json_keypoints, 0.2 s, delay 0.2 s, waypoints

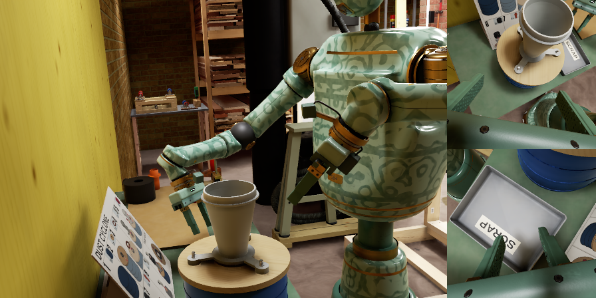R 457 -202 928, -22 38 -90, 87 50 0, 51. L 391 213 1153, 38 -47 -80, -78 -62 -1, 110. Base. Camera 849 877 1436, -39 -89 -24, -91 41 -6
{"right": {"points": [483.6, -247.3, 1036.2, 426.2, -220.0, 928.3, 488.1, -184.4, 928.1]}, "left": {"points": [344.5, 269.1, 1248.7, 339.8, 172.6, 1152.3, 441.4, 253.8, 1153.8]}, "base": [0.0, 0.0, 0.000]}

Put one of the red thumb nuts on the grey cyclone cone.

{"right": {"points": [474.8, -286.0, 980.8, 414.3, -259.8, 874.4, 474.1, -220.6, 874.0]}, "left": {"points": [344.2, 268.9, 1248.7, 339.5, 172.4, 1152.3, 441.1, 253.5, 1153.7]}, "base": [0.1, 0.4, 0.000]}
